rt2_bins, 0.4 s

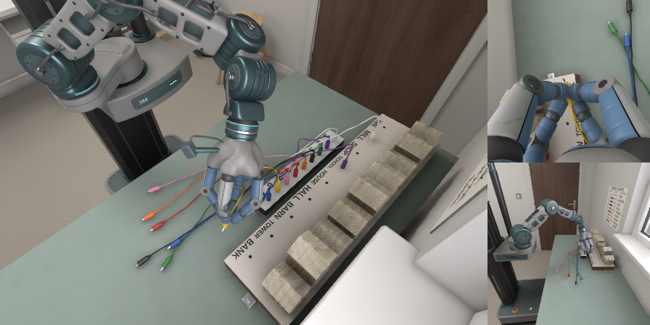R 626 -119 890, 25 -56 -79, -35 71 -61, 7, tips 0 -11 154, 9 0 153, 0 16 157, -15 0 156. Camera 841 -270 1404, -43 41 -80, 74 68 -5

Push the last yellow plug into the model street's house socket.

0 139 157 146 179 143 106 255 128 132 125 123 128 123 128 123 123 134 128 123
